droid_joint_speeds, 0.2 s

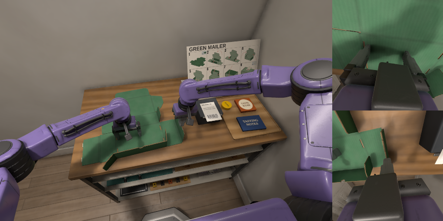R joints 107 37 50 98 -59 -65 67, 503 -170 864, 1 7 -100, 5 -100 -7, 0. L joints 73 24 83 78 -77 -87 82, 530 83 795, 2 0 -100, -1 -100 0, 94. Torso joints 767. Base. Head -12 52. Camera 116 -15 1477, 61 -13 -78, -21 -98 0

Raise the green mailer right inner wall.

[0.21, 0.02, -0.03, 0.20, -0.06, -0.02, 0.18, 1.00, 0.00, 0.02, 0.00, 0.03, -0.01, 0.00, 0.01, 0.00, 0.000, 0.000, 0.000, 0.00, 0.00, 0.00]
